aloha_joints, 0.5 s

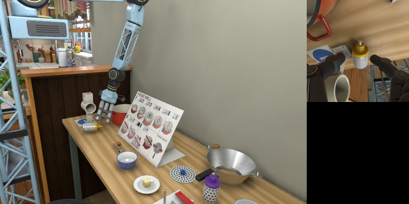R joints 1 78 10 119 -119 -1 -126, 379 115 112, -30 16 -94, -39 -92 -4, 55, tips 0 -40 176, 30 125 157, 0 38 178, -30 124 157. Torso joints 958. Camera -10 -1066 592, 52 80 -30, 84 -54 3
[0.020, 1.364, 0.168, 2.079, -2.082, -0.013, -2.202, 0.36, 0.000, -0.040, 0.176, 0.030, 0.125, 0.157, 0.000, 0.038, 0.178, -0.030, 0.124, 0.157, 0.958]

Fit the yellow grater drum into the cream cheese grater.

[-0.112, 1.395, 0.093, 2.027, -2.083, -0.066, -2.191, 0.36, 0.000, -0.040, 0.176, 0.030, 0.125, 0.157, 0.000, 0.039, 0.178, -0.030, 0.125, 0.157, 0.958]
